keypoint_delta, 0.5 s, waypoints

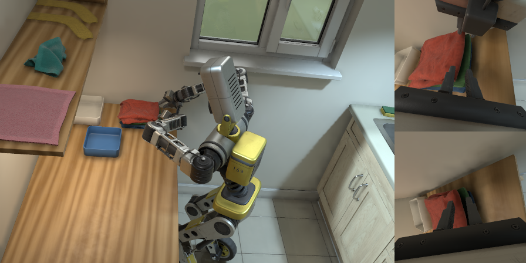R -6 1369 1826, -60 72 35, 77 63 4, 25. L -2 1371 1710, -46 53 72, 78 63 4, 22. Base. Camera 2226, 9 64 76, 99 -14 0

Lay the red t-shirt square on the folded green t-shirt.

R505458496525525502532513502 L510461493527511501512517500 B500500500
